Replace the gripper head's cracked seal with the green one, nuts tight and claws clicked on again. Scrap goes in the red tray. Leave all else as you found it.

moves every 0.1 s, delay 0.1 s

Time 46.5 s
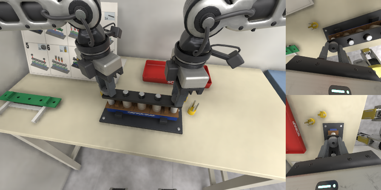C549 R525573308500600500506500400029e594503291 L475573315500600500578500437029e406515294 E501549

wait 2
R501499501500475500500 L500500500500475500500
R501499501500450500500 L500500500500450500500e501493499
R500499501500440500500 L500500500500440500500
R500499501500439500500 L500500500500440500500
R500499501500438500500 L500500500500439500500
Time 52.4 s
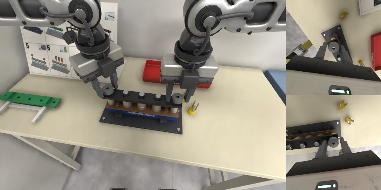C549 R525572308500600500596500472041e595509293 L475572315500600500586500551041e406511294 E501549

R500500500500561500500 L500501500500561500500e499505501
R500500499500561500500 L500500500500561500500
R500500500500561500500 L500500500500561500500
R500500500500557500500e498490497 L500500500500556500500
R500500500500536500500 L500500500500536500500
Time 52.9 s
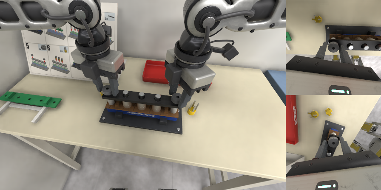C549 R525572308500600500518500402041e594504291 L475573315500600500585500447041e406515294 E501549

R500500500500513500500
L500500500500502500500
R500500500500500500500
R500500500
R500500500500500500460 L500500500500500500460
hold
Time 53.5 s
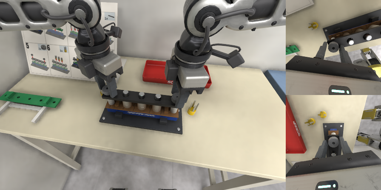C549 R525572308500600500506500400035e594503291 L475572315500600500578500437032e406515294 E501549

hold
hold
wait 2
R500500501500475500500 L500500500500475500500e501494499
R500500501500450500500 L500500500500450500500
R500500501500440500500 L500500500500440500500
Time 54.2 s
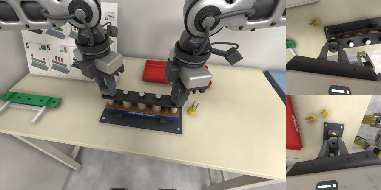C549 R525572308500600500550500413029e594505292 L475572315500600500598500478029e406514294 E501549

R500499501500439500500 L500500500500439500500
R500499501500438500500e502507501 L500500500500439500500e501491499
R500499501500438500500 L500500500500439500500
R500499501500439500500 L500500500500439500500
R500499501500439500500 L500499500500439500500e500492498
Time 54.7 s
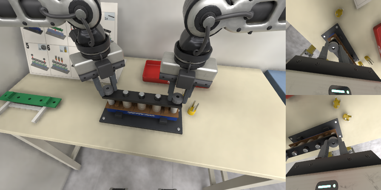C549 R525572308500600499600500496029e595510293 L475572315500600500570500571029e406510294 E501549

R500499501500439501500 L499499500500439500500
R500499501500439501500e502505500 L499499500500439500500
R500499501500439500500 L499499500499439500500
R500499501501439500500 L499499500500439500500e502490498
R500499501500439500500 L499499500500439500500
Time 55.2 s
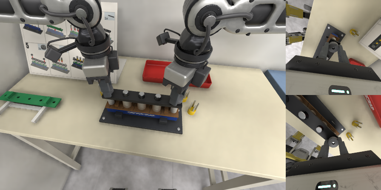C549 R525572308500600500547500588029e596513294 L475572315500600500467500594029e407506293 E501549

R500499501500438500500 L500499500500439500500
R500498501500438500500 L500499500500439500500e503489497
R500498501500439500500 L500499500500439500500
R500498501500439501500e500503500 L500499500500439500500
R500498501500439500500 L500498500500439499500
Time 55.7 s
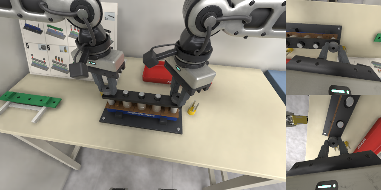C549 R525572308500600500441500581029e596517294 L475572315500600500401500511029e409501292 E501549

R500498501500439500500 L500498500500439500500
R500498501500439500500 L500498500500439500500e504487496
R500498501500439500500 L500498500500439499500
R500498501501439500500e501502500 L500498500500439500500
R500498501501439500500 L500498500500439500500
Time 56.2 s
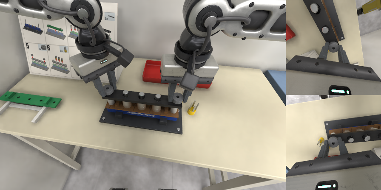C549 R525572308500600500404500471029e596520295 L475572315500600500456500410029e411496290 E501549

R500498501500443500500 L500498500500443500500e506486495
R500498501500464500500 L500498500500464500500
R500498501500486500500 L500498500500486500500
hold
hold
